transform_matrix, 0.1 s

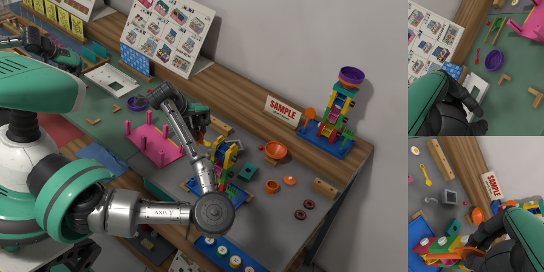R 471 -234 261, 7 -40 -91, 98 20 -1, 0, tips 15 39 124, 23 53 125, 6 54 125, -10 43 56, -22 42 51. L 438 316 200, 11 24 -97, -91 41 -1, 0, tips 15 -37 124, 16 -57 126, 6 -44 74, -10 -40 66, -21 -39 59. Base. Camera -264 -745 1079, 62 41 -67, 62 -77 10
right matrix: -0.184 0.980 0.075 0.471 0.894 0.198 -0.402 -0.234 -0.409 -0.007 -0.913 0.261; gripper: 0.000; thumb: 0.015 0.039 0.124; index: 0.023 0.053 0.125; middle: 0.006 0.054 0.125; ring: -0.010 0.043 0.056; little: -0.022 0.042 0.051
left matrix: -0.397 -0.911 0.114 0.438 -0.880 0.413 0.236 0.316 -0.262 -0.007 -0.965 0.200; gripper: 0.000; thumb: 0.015 -0.037 0.124; index: 0.016 -0.057 0.126; middle: 0.006 -0.044 0.074; ring: -0.010 -0.040 0.066; little: -0.021 -0.039 0.059
base: 0.000 0.000 0.000

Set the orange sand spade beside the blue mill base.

right matrix: -0.056 0.998 0.018 0.484 0.912 0.058 -0.407 -0.223 -0.407 -0.006 -0.913 0.209; thumb: 0.016 0.055 0.118; index: 0.022 0.045 0.121; middle: 0.005 0.046 0.121
left matrix: -0.397 -0.911 0.114 0.438 -0.879 0.413 0.237 0.316 -0.263 -0.007 -0.965 0.200; thumb: 0.015 -0.038 0.124; middle: 0.006 -0.044 0.073
